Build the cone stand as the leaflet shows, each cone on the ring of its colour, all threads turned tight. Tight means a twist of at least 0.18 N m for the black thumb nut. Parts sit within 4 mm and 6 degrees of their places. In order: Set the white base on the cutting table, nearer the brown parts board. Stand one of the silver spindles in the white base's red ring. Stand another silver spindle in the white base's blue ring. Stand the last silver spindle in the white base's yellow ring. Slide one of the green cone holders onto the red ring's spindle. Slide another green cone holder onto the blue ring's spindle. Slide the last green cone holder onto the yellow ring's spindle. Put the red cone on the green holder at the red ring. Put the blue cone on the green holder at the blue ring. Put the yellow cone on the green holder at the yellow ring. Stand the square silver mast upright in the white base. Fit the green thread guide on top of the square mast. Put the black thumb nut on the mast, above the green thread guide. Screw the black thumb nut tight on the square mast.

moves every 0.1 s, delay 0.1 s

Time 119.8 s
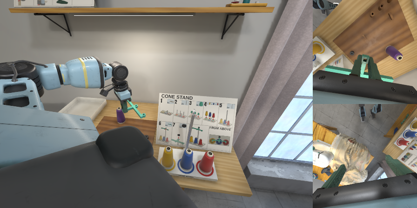C535 R592539253500600500439500579110e608519186 L458605391500600501452499588017e400541339 E553534

L543476484499535500500
L543475484499535500500
L543476483500535500500
L543476483500535500500
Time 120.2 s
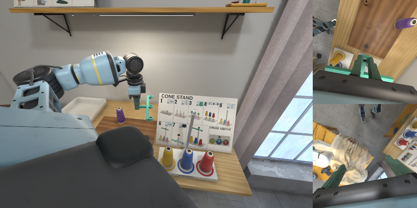C535 R592539253500600500439500579110e608519186 L476594383500600501502499600017e407548346 E553534

L544475483500535500500
L544475484500535500500e543515520
L543476484500535500500e543509517
L542476483500535500500e544501515
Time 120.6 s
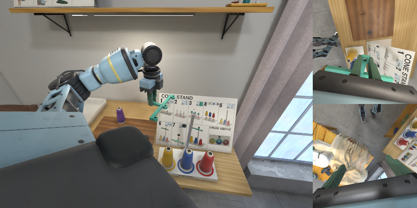C535 R592539253500600500439500579110e608519186 L495584376500600501553499585017e423556355 E553534

L542476483500534500500e543493512
L542476484500534500500e541485509
L543475484500535500500e540478506
L542477483500535500500e541477504
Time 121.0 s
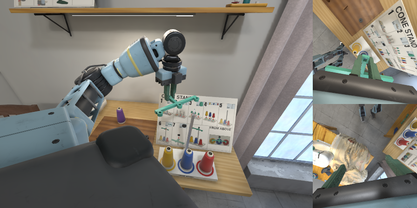C535 R592539253500600501439500579110e608519186 L513573369500600501588500548017e442553360 E553534

L543478483500535500500e540477501
L542489483500534500500e535479499
L539502485500531499500e528480497
L525520490499519500500e513491498
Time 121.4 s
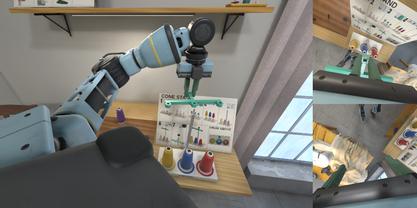C535 R592539253500600500439500579110e608519186 L531567362500600501600500498017e459543361 E553534

L510527496500506499500e500502500
L501522499
L499509501
hold
